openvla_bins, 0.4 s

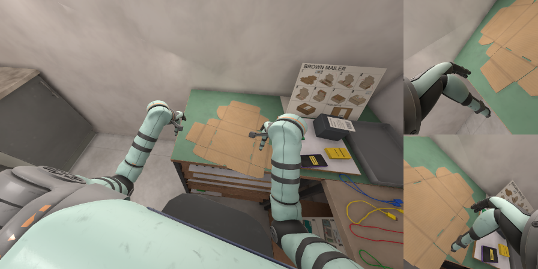R 249 15 565, 1 58 81, 33 -77 55, 81, tips 13 -10 103, 18 89 104, 3 90 105. L -106 -42 676, 1 58 81, -33 77 -55, 81, tips 13 10 103, 18 -89 104, 3 -90 105. Base. Head 19 53. Camera 659, -1 -58 -81

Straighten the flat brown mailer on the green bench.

129 128 128 128 128 128 255 128 128 128 128 128 128 128 128 128 129 128 128 128 128 128 255 128 128 128 128 128 128 128 128 128 157 49 152 128 128
